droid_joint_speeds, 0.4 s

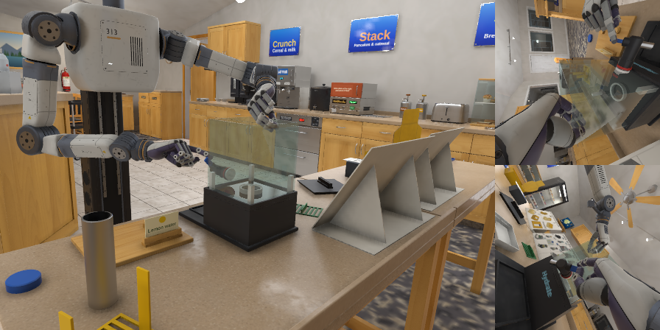R joints -10 8 -30 106 27 -10 -53, 482 27 930, 77 21 -60, 33 68 65, 0, tips 33 78 94, 29 112 121, 5 40 64, -10 38 58, -22 38 54. L joints 61 54 -69 99 78 -32 -68, 646 186 1071, 74 0 -67, 0 100 0, 0, tips 15 -40 124, 24 -52 124, 5 -52 125, -10 -43 56, -22 -42 51. Torso joints 821. Camera 1266 -516 1174, -70 68 -23, 69 72 4

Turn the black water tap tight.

[0.13, 0.18, -0.21, -0.39, 0.10, 0.44, 0.07, 1.00, 0.000, 0.000, 0.000, 0.000, 0.000, 0.000, 0.000, 0.000, 0.000, 0.000, 0.000, 0.000, 0.000, 0.000, 0.000, 0.00, 0.00, 0.00, 0.00, 0.01, 0.00, -0.01, 1.00, 0.000, 0.000, 0.000, 0.000, 0.000, 0.000, 0.000, 0.000, 0.000, 0.000, 0.000, 0.000, 0.000, 0.000, 0.000, 0.000]
